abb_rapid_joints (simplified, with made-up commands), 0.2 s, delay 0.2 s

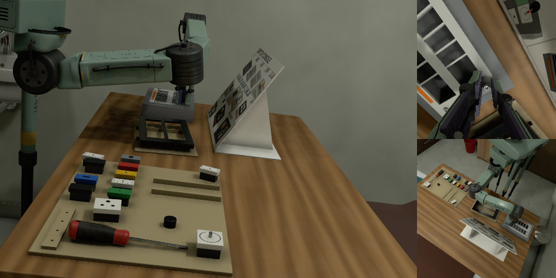R joints -12 99 -78 96 -80 100 -144, 475 453 70, 0 0 -100, 96 -28 0, 15. Torso joints 583. Base. Camera 939 -1144 454, -21 93 -29, 96 26 14
MoveAbsJ [-12.5,99.0,-78.5,95.9,-79.8,100.5,-143.7], v10, fine, tool0;
g_MoveTo 14.6;
Set_torso [582.6];
Set_base [0.0,0.0,0.0];

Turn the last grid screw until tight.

MoveAbsJ [-12.9,98.2,-77.9,95.9,-80.4,101.3,-160.5], v20, fine, tool0;
g_MoveTo 0.0;
Set_base [-0.1,0.1,0.0];
